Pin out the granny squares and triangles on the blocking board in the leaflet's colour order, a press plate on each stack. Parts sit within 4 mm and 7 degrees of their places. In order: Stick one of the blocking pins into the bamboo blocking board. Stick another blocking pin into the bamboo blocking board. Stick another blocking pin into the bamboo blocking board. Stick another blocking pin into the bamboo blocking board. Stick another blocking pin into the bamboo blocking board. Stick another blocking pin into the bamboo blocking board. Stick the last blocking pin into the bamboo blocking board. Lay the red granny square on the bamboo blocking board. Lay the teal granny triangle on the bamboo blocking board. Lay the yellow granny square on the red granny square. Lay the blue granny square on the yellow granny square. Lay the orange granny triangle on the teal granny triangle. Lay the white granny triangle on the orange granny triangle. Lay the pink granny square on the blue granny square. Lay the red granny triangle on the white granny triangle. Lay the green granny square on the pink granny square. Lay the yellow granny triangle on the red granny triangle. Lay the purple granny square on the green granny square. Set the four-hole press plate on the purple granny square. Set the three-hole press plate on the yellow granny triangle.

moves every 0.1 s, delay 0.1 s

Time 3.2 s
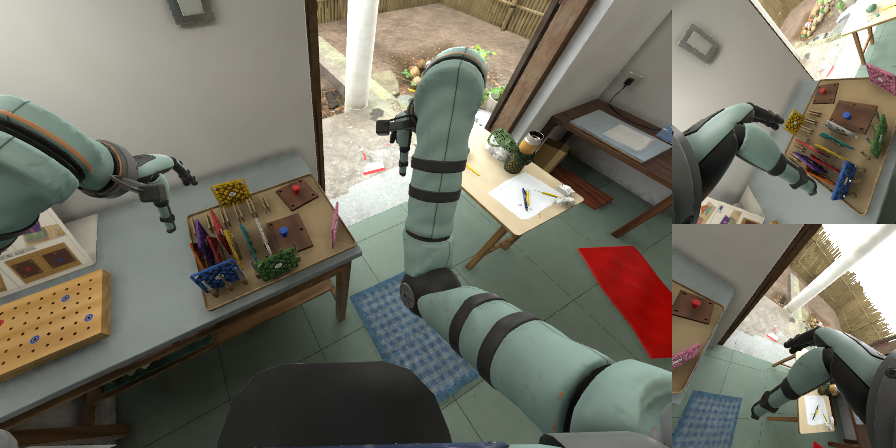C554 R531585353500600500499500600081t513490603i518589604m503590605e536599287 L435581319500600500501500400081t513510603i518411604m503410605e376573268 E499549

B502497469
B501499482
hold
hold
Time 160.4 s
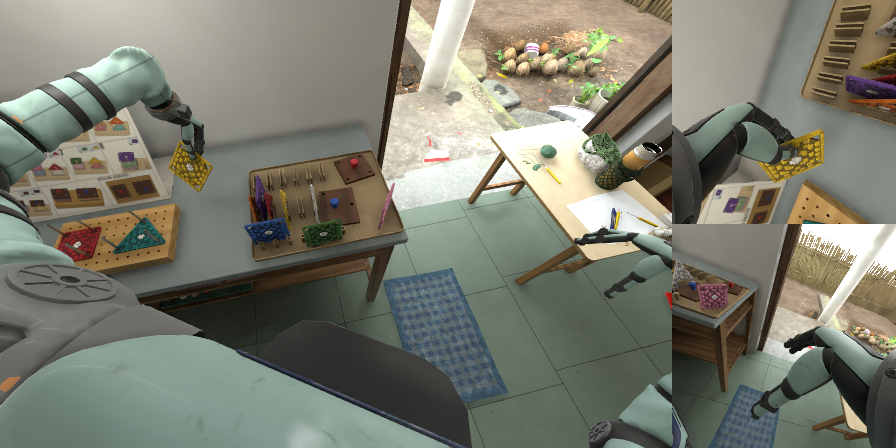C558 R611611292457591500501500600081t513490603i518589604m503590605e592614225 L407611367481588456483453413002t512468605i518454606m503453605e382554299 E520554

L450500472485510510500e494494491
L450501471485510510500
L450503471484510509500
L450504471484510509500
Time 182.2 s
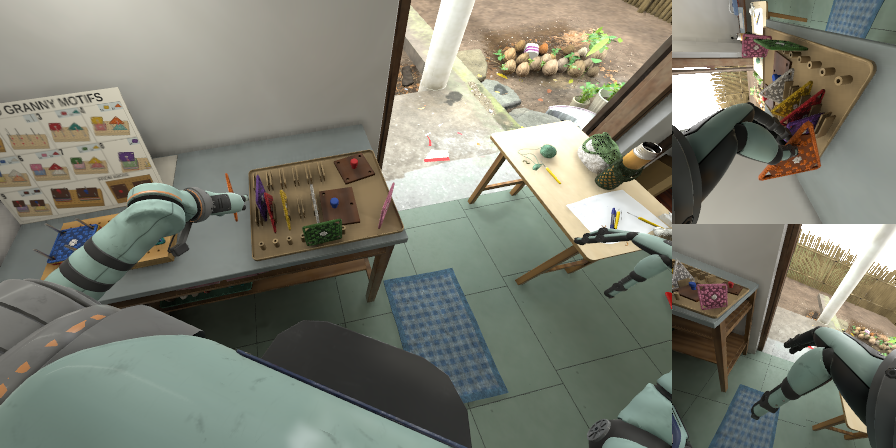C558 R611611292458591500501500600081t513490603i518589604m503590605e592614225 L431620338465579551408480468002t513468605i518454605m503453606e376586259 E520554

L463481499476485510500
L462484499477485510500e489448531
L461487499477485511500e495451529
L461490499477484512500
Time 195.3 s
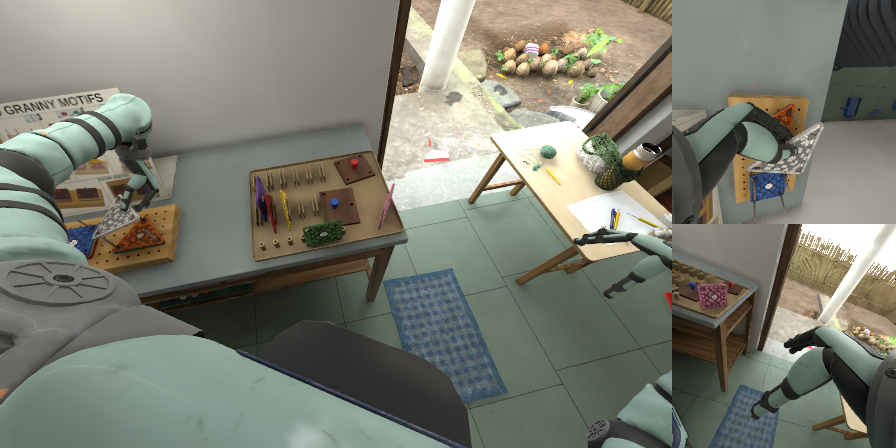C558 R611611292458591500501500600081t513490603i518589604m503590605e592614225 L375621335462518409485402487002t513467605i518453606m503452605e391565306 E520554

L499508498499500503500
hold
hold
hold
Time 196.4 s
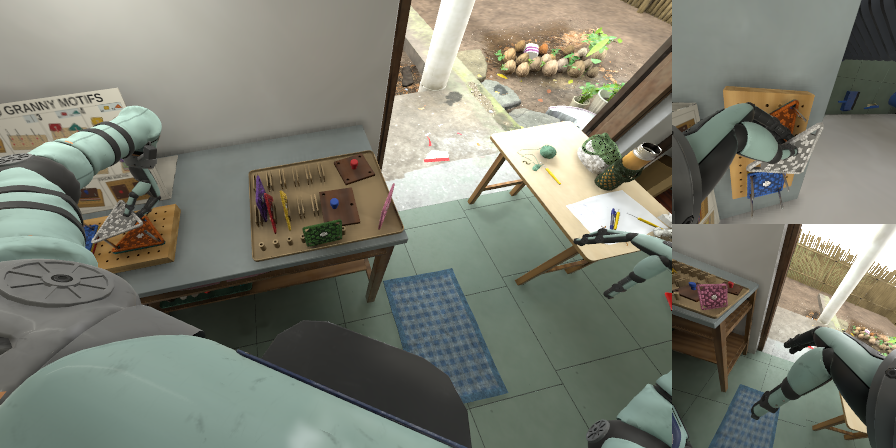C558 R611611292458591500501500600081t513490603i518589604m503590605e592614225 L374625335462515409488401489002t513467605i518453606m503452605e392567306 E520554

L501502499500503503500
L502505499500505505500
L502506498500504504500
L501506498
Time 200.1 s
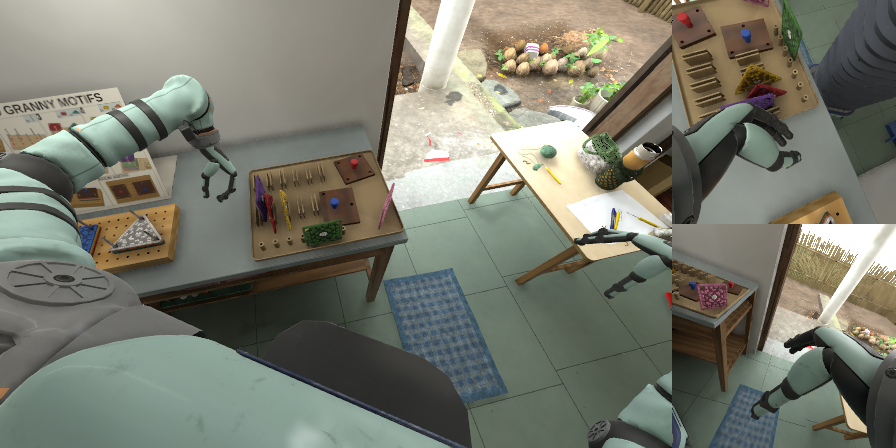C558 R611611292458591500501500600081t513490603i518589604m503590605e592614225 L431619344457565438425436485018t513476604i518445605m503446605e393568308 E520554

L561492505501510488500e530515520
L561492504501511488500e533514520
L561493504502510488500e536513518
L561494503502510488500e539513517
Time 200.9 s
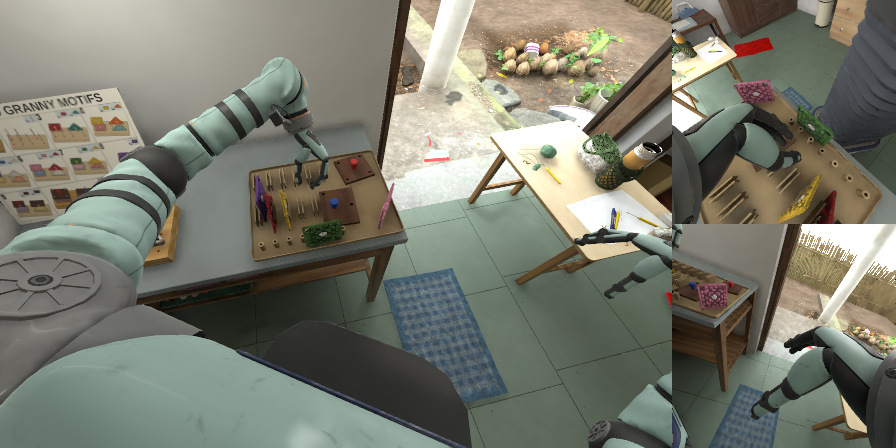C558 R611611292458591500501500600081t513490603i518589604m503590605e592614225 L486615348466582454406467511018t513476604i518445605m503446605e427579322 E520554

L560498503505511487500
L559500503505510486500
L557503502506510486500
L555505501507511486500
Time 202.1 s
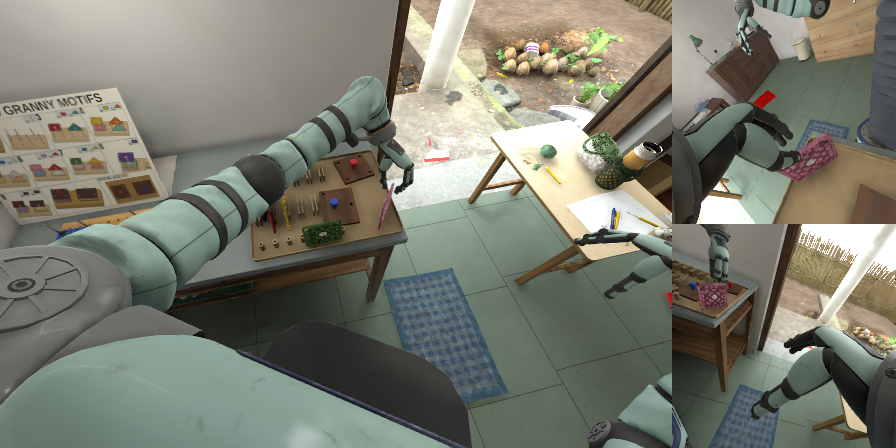C558 R611611292457590500501500600081t513490603i518589604m503590605e592614225 L529623350489597476408500540018t513476604i518445605m503446605e463583320 E520554

hold
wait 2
L497499500
hold
hold
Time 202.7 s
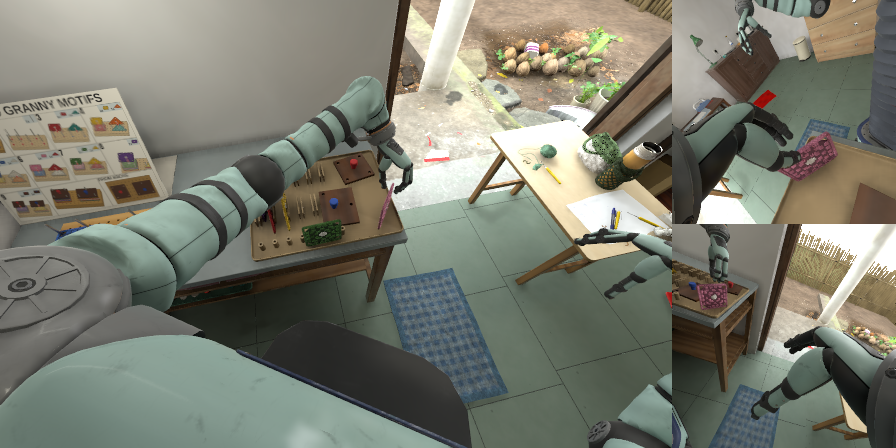C558 R611611292457590500501500600081t513490603i518589604m503590605e592614225 L529623350489597476408500540018t513476604i518445605m503446605e463583320 E520554

L498498499
hold
L499499499
L498505497
L497511496500500499500
L497513496
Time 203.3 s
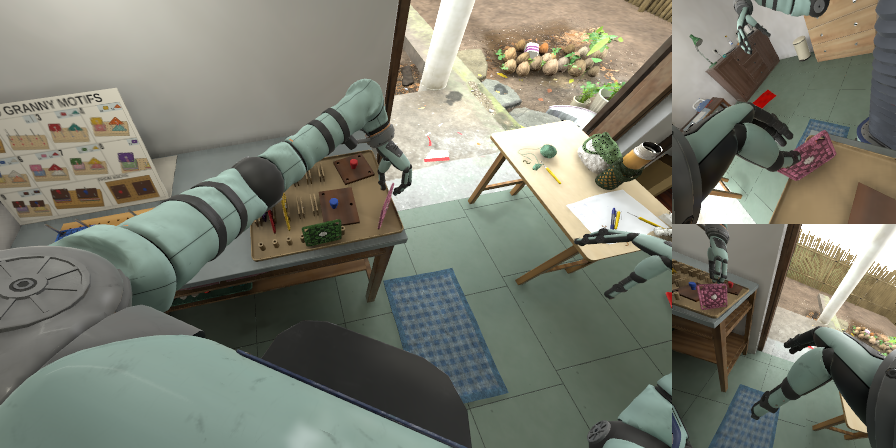C558 R611611292457590500501500600081t513490603i518589604m503590605e592614225 L528626349490597476408500540018t513476604i518445605m503446605e462584319 E520554

L498512496
L498508496
L498505497
hold
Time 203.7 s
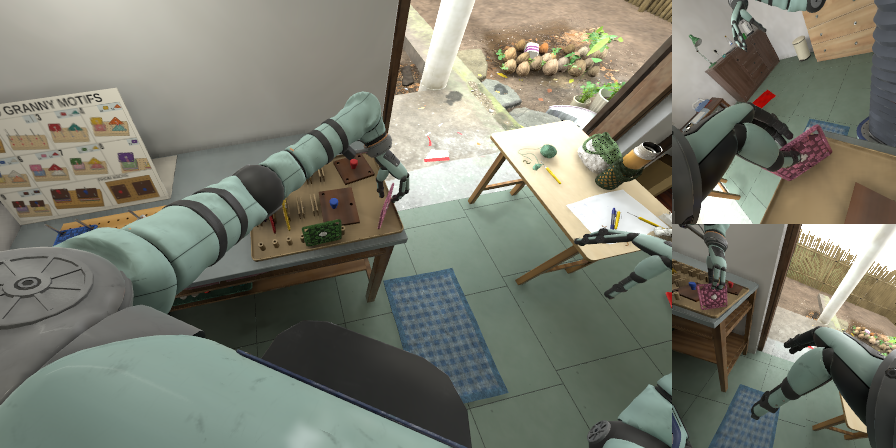C558 R611611292457590500501500600081t513490603i518589604m503590605e592614225 L528631348490597476408501540018t513476604i518445605m503446605e462586318 E520554

L498499499
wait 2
Lt500497500i499502500m500503500
Lt500495500i499504500m500505500
Lt500495500m500505500
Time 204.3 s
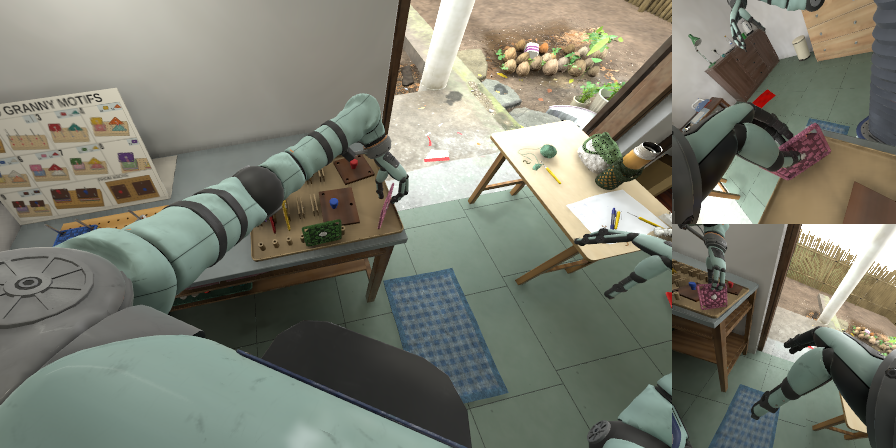C558 R611611292457590500501500600081t513490603i518589604m503590605e592614225 L528631348490597476408500540016t513475605i518446605m503447605e462587318 E520554

Lt500495500i500504500m500505500
Lt500495500i500504500m500505500
Lt500495500i500504500m500505500
Lt500495500i500504500
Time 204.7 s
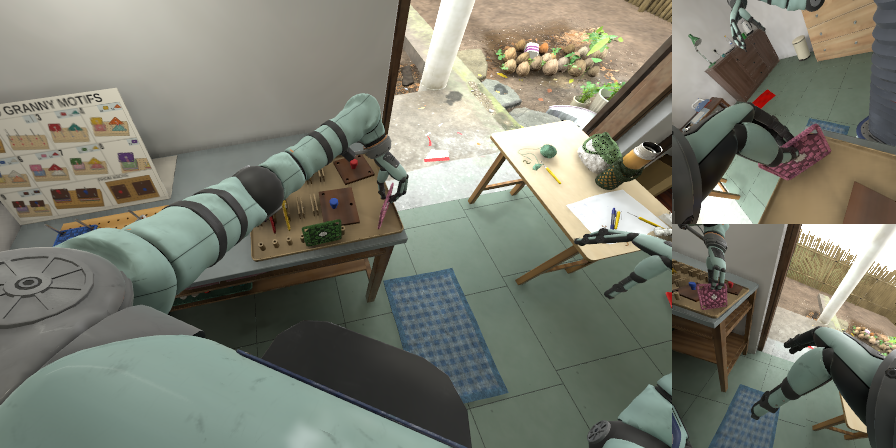C558 R611611292457590500501500600081t513490603i518589604m503590605e592614225 L528631348490597476408500540006t513470605i517450605m503452606e462587318 E520554

Lt500500499i500505500m500500499
Lt500496498i500501499m500502498
L499499499t501491497i500503498m500503498
L499498499t501489497i500503498m500504499
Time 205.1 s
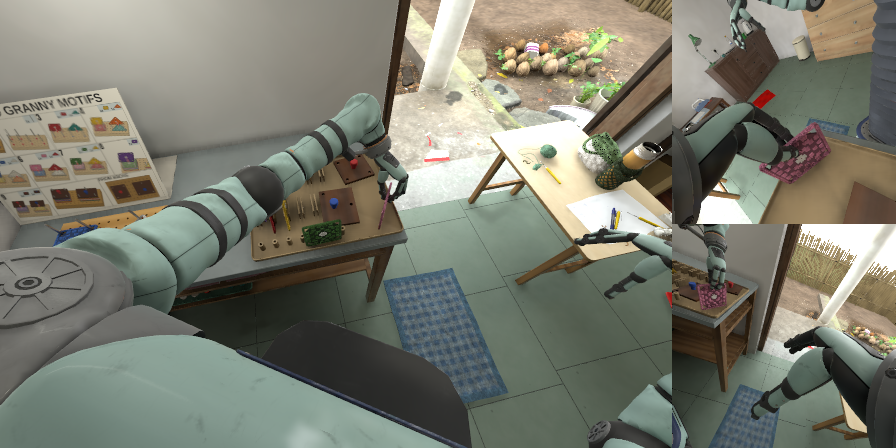C558 R611611292457590500501500600081t513490603i518589604m503590605e592614225 L528631348490597476408500540003t513470605i518454606m503454605e462587318 E520554

L499491499
L499482499t500492498
L499472499t500492497i499505498
L498462499
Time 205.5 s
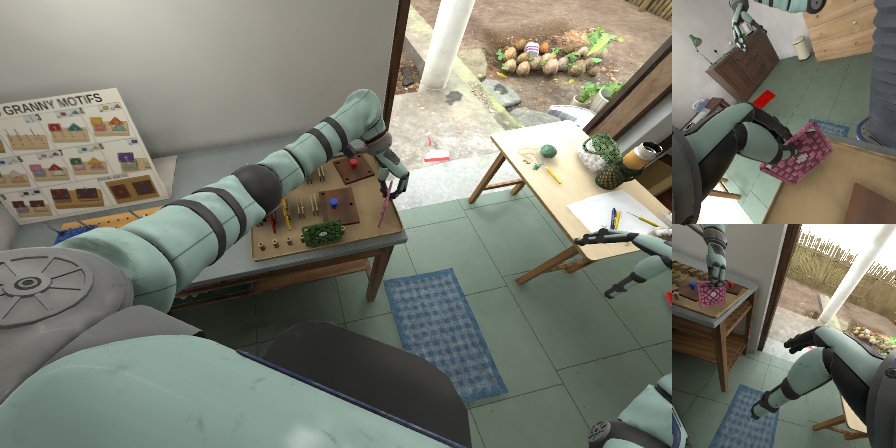C558 R611611292457590500501500600081t513490603i518589604m503590605e592614225 L528626348490597476408500540002t513468605i518452605m503454606e460585319 E520554

L497454499499500501500
L493450498498500504500
L475461497497498510500
L456477495496497515500
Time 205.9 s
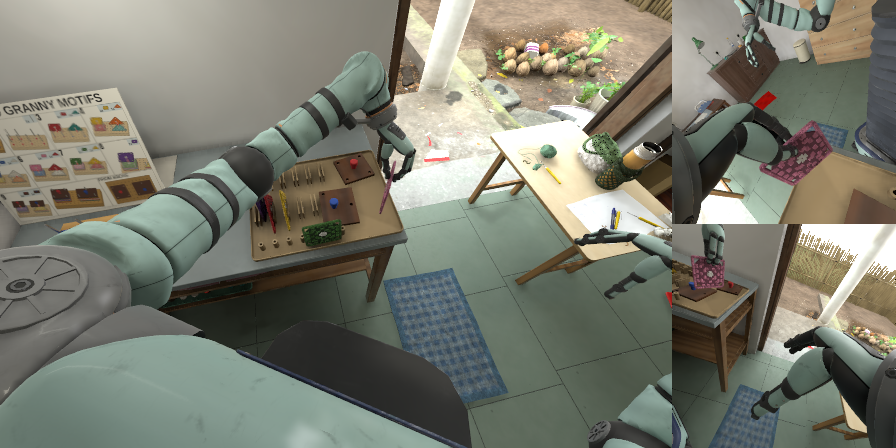C558 R611611292457590500501500600081t513490603i518589604m503590605e591614225 L525606348486596475408496539002t513468604i517453605m503454606e455577324 E520554

L445487494496497516500
L441493494496496514500e458492504
L440496493496497513500e456492500
L440498493497497514500e456488498
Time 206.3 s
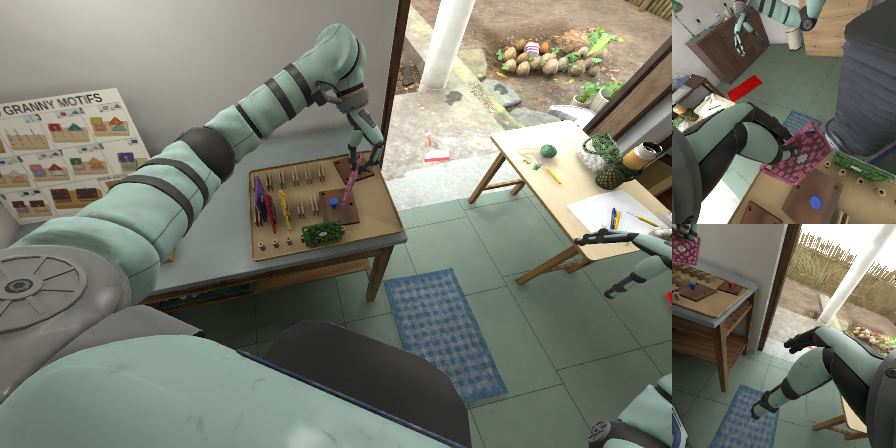C558 R611611292457590500501500600081t513490603i518589604m503590605e592614225 L501602345467589470409478534002t513468604i517453605m503454606e435573326 E520554

L440499493498497513500
L441500493498497513500
L440501493498497513500
L440502493498497512500
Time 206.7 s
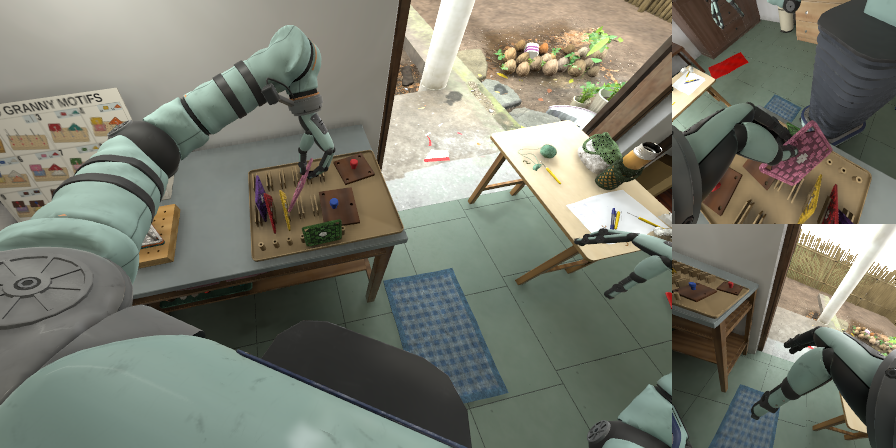C558 R611611292457590500501500600081t513490603i518589604m503590605e592614225 L474601342451581466413461531002t513468604i517453605m503454606e416566323 E520554

L440503493499497512500e464487485
L440503493499497512500e466484484
L441503493499497512500e468479483
L441503493500497512500e471482481
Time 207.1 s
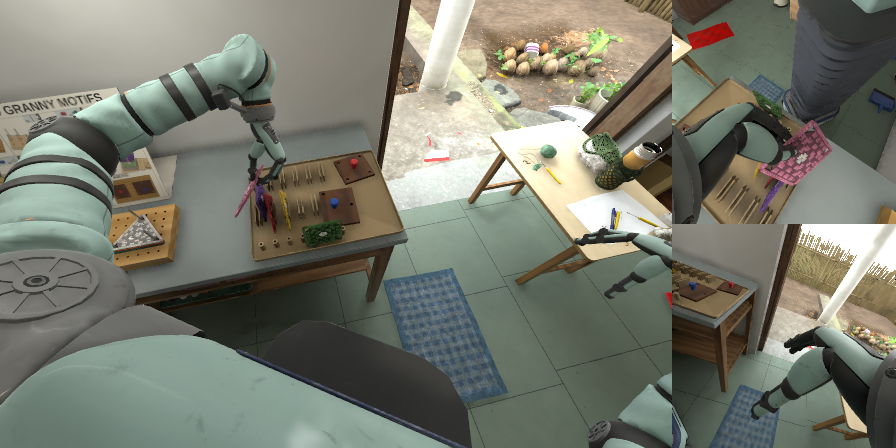C558 R611611292457590500501500600081t513490603i518589604m503590605e592614225 L451602340441572464419448527002t513468604i517453605m503454606e403561317 E520554

L441503493501497512500
L440505492501497512500
L440505492501497512500
L441505493501497512500
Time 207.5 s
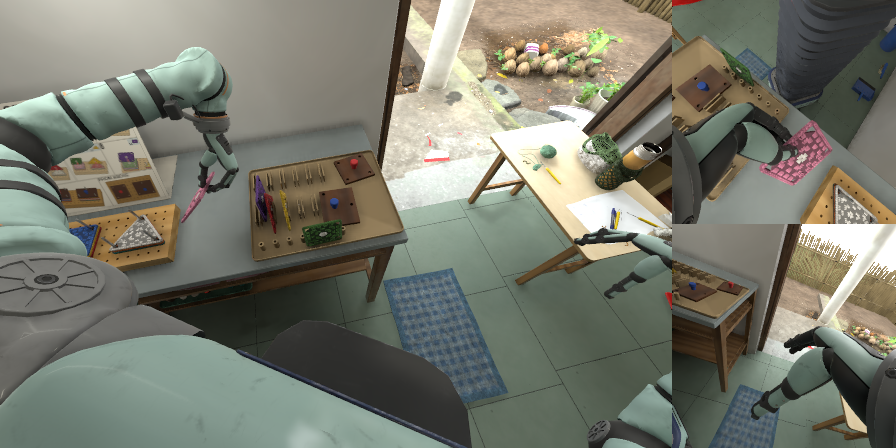C558 R611611292457590500501500600081t513490603i518589604m503590605e592614225 L424604337431561461428434523002t513468604i517453605m503454606e390553308 E520554

L441506493502497512500
L441506493502498512500
L440507493502498512500e487495481
L440507492503497512500e488498482
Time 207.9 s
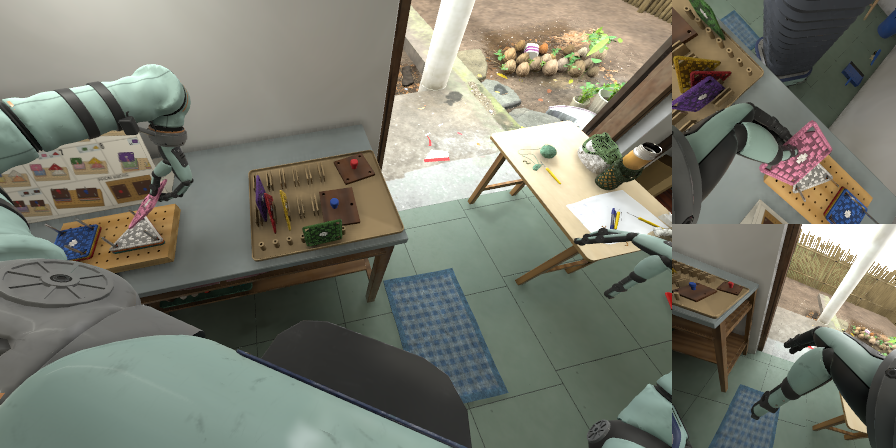C558 R611611292457590500501500600081t513490603i518589604m503590605e592614225 L395607335423548459442421518002t513468604i517453605m503454606e381548297 E520554

L440508492504498512500
L441509493504498512500
L441509493504498513500
L442511492504498513500
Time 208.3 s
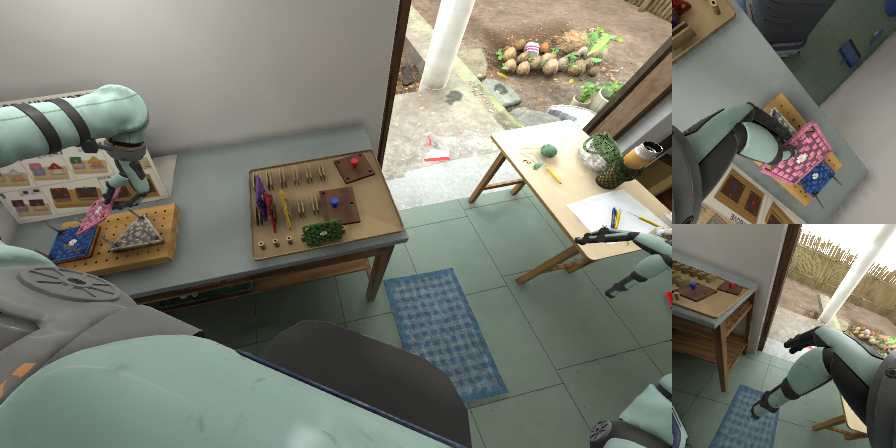C558 R611610292458591500501500600081t513490603i518589604m503590605e592614225 L368611332417536457456411511002t513468604i517453605m503454606e377546290 E520554

L443512493505498513500t499492498m501504498e495510490
L446514493506498513500
L455516493506499513500
L466516495505500512500
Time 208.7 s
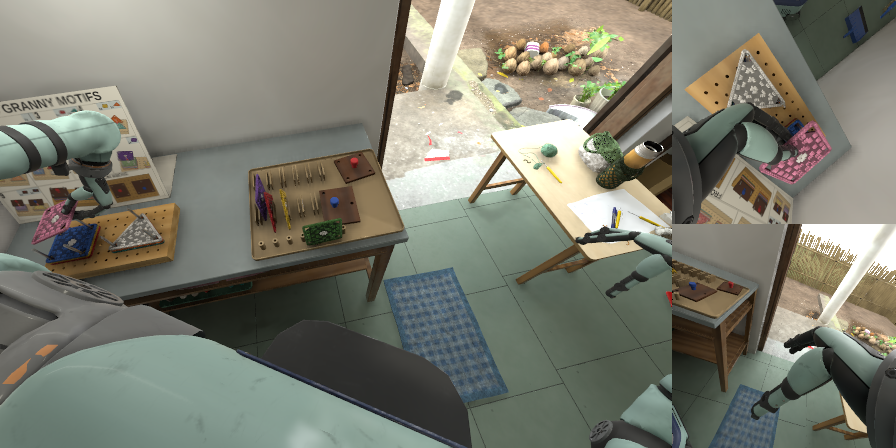C558 R611610292458591500501500600081t513490603i518589604m503590605e593614225 L344617329413523455473404502002t512468605i517453605m504454606e375551287 E520554

L480515497504500508500
L492513498503500505500
L497508498
hold
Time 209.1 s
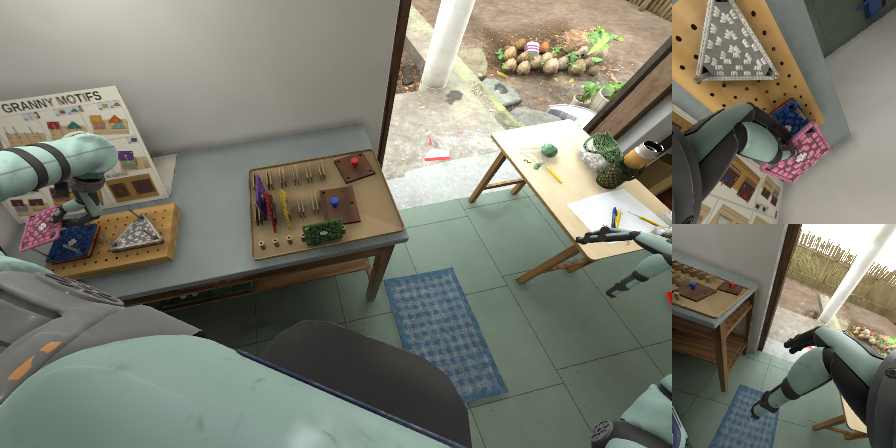C558 R611610292458591500501500600081t513490603i518589604m503590605e593614225 L336623328412516455484401497002t512468605i517453605m504454606e376557287 E520554

hold
hold
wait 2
L501498499
L502498499
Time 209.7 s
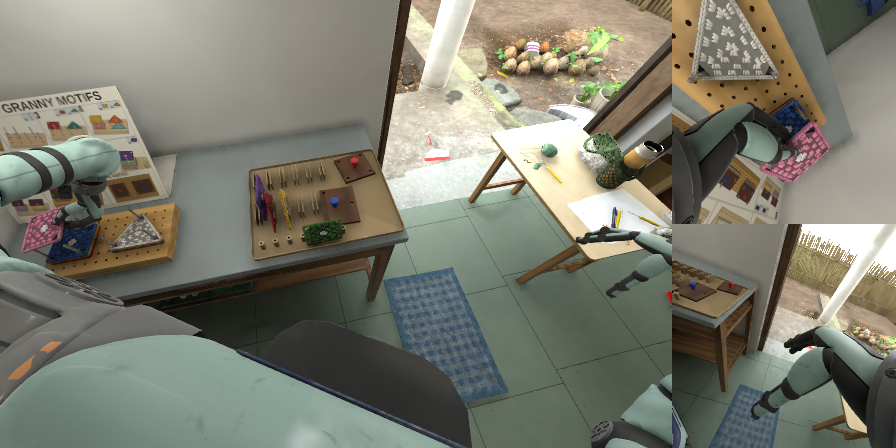C558 R611610292458591500501500600081t513490603i518589604m503590605e593614225 L336624328412516456484401497002t512468605i517453605m504454606e376557287 E520554

L502498498
hold
L501498499
Lt500492497i501504499
hold
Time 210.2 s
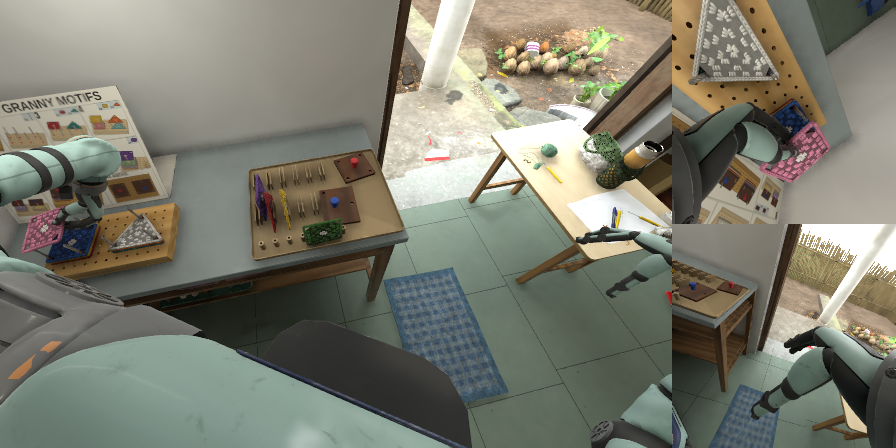C558 R611610292458591500501500600081t513490603i518589604m503590605e593614225 L337624328412516456484401497002t512468605i517453605m504454606e376556287 E520554

L501498497495503500500
L501499496491505500500
L500502497494504500500
L500506498
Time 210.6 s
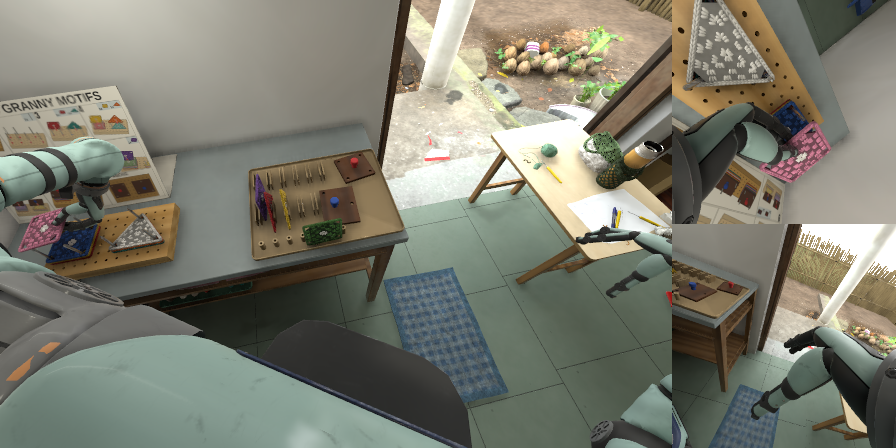C558 R611610292458591500501500600081t513490603i518589604m503590605e593614225 L337624328410513458484401505002t513468605i518453605m504454606e376557288 E520554

L501507499
L501506499
L500506499500500500500
L500506499
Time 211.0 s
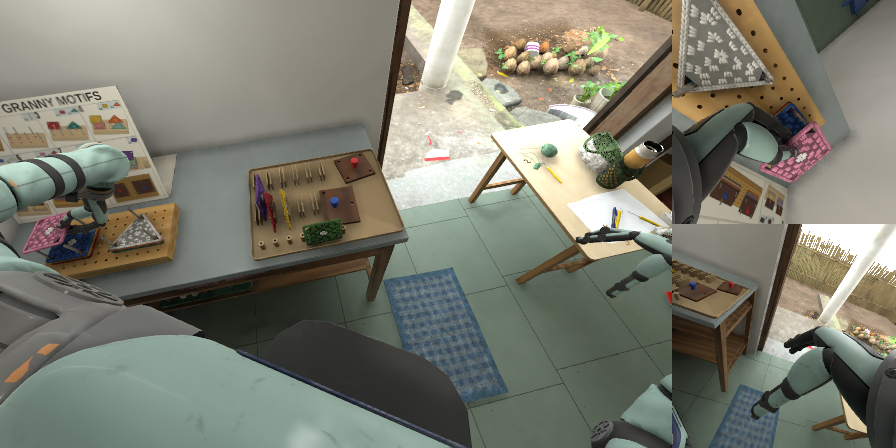C558 R611610292458591500501500600081t513490603i518589604m503590605e593614225 L337627327409512459484402507002t513468605i518453605m504454606e377560288 E520554

L499506498
L499507498
L500508499
L501507499
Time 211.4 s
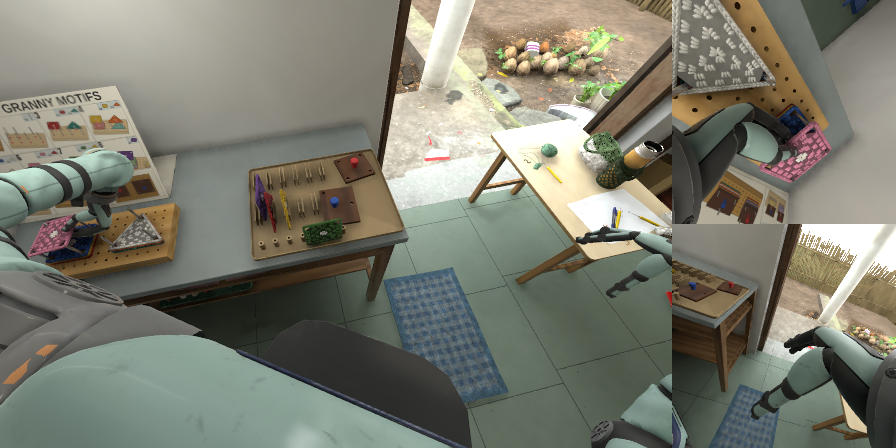C558 R611610292458591500501500600081t513490603i518589604m503590605e593614225 L336631327409512459484402507002t513468605i518453605m504454606e378565289 E520554

L501504499t501491497
hold
hold
L501498499
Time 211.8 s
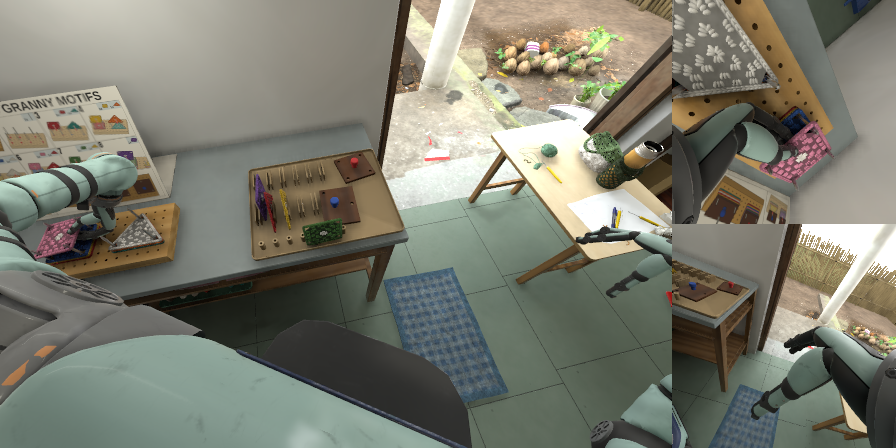C558 R611610292458591500501500600081t513490603i518589604m503590605e593614225 L336634327409512459484402507002t513468605i518453605m504454606e378566289 E520554

hold
hold
L500497498502500493500t500494498i499503499m500503498
L499497498504500485500t500498500i500501500m500501500
L498497497505500484500t500501500i500499500m500499500
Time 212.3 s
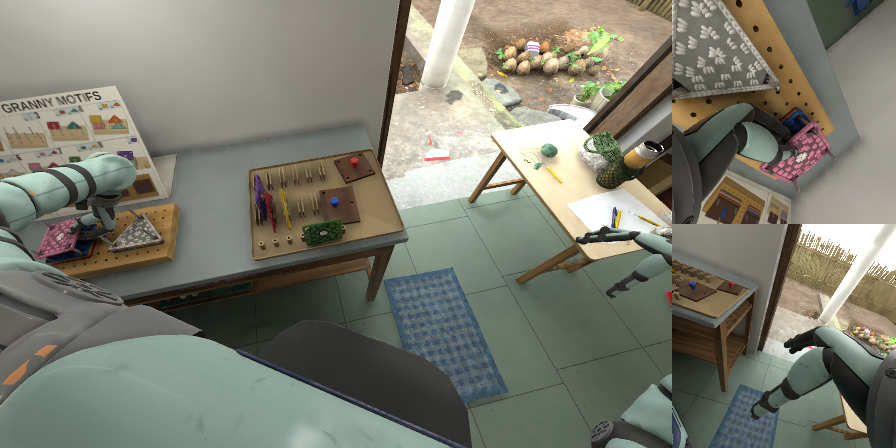C559 R611610292458591500501500600081t513490603i518589604m503590605e593614225 L336633327410516460480402506002t513468605i518453605m504454605e378565288 E520554

L499496497505500485500t500501500i500499500m500499500
L501497499505500486500t500502500i500498500m500498500
L501500500505499487500t500502500i500497500m500497500
L504501500504499490500t500505500i500495500m500494500
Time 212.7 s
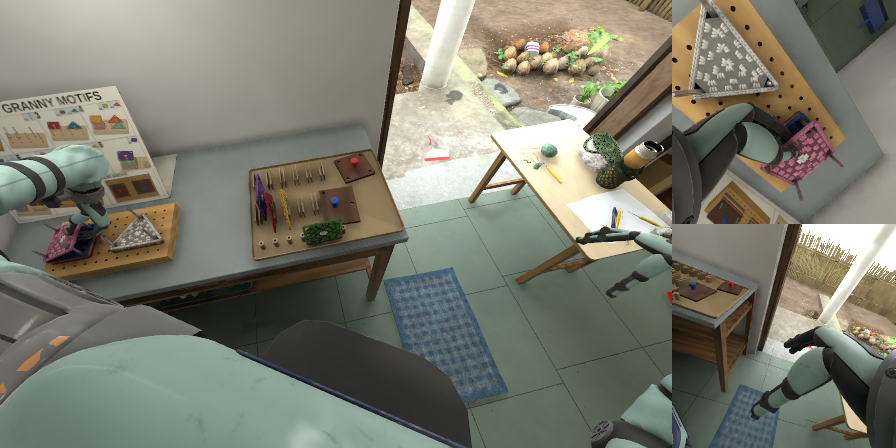C558 R611610292458591500501500600081t513490603i518589604m503590605e593614225 L336634327418542462455411498006t513470605i518451605m504452606e375559284 E520554

L508500501502500493500t500504500m500495500
L511497502501500496500
L512494503m500499500
L508486501i500501500
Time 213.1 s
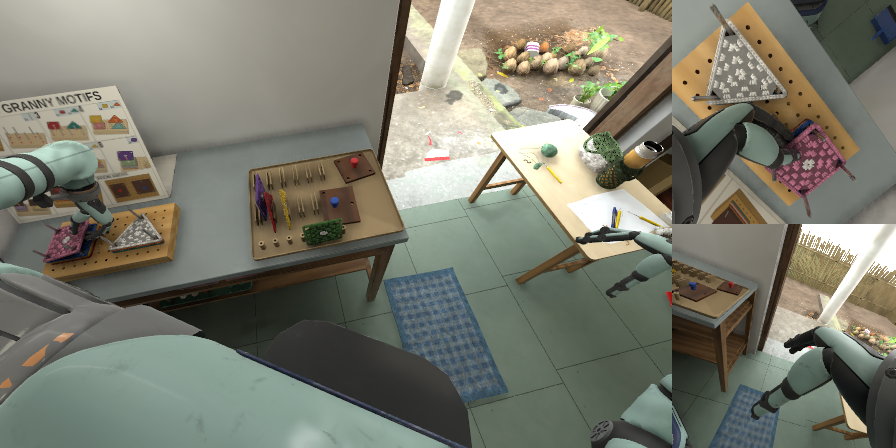C558 R611610292458591500501500600081t513490603i518589604m503590605e593614225 L340634329422551463447415495015t513474605i518446605m504447606e374558284 E520554

L503478499500501500500
L503472498499505502500
L509471498499510505500
L521476497499517506500
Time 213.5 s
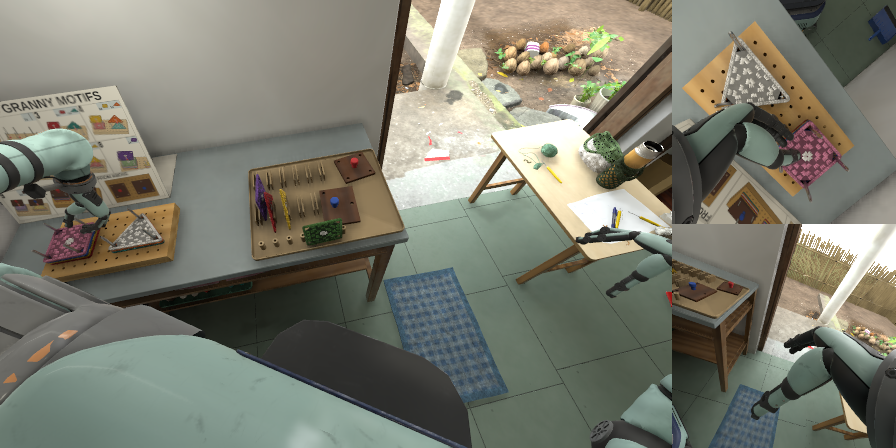C558 R611610292458591500501500600081t513490603i518589604m503590605e593614225 L342625329419549468449414499014t513474605i518447605m504447606e373546283 E520554

L533482496498523506500
L543488497499525503500
L549492497500525500500
L552495496502523497500e507478502
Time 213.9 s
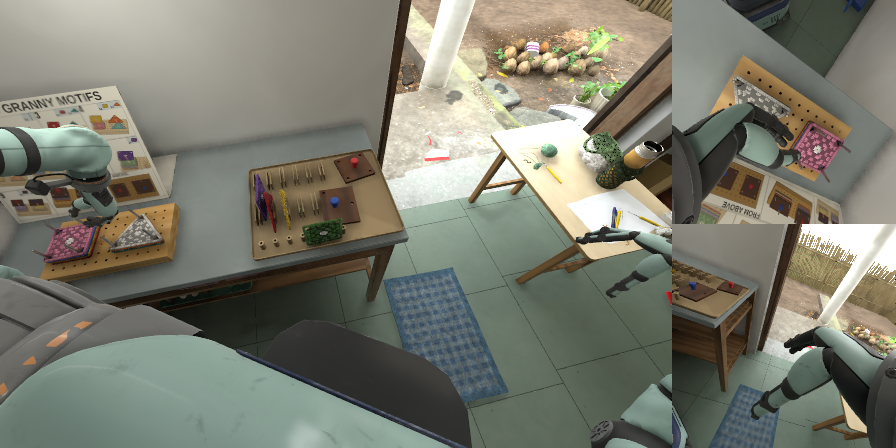C558 R611610292458591500501500600081t513490603i518589604m503590605e593614225 L358618329409542498458411516014t513474605i518447605m504447606e376530283 E520554

L553497497504521494500
L554499497505520492500
L555501498506518490500
L555501500507515487500
